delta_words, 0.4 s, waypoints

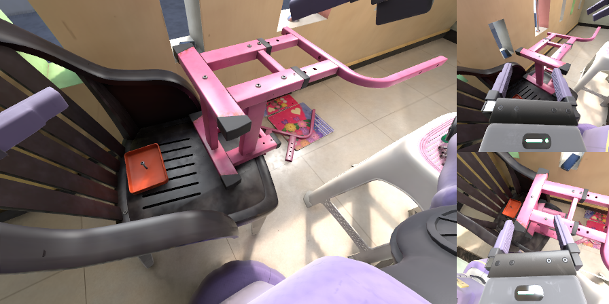R 99 74 247, -68 51 52, 62 2 78, 68. L -180 94 125, 43 8 90, 88 20 -43, 68. Camera 904, 0 85 53, 100 -1 0

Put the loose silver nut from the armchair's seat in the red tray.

R left 83 down 38 away 8 tipnear 3 ccw 12 tipleft 1 L right 2 up 1 near 2 tipaway 0
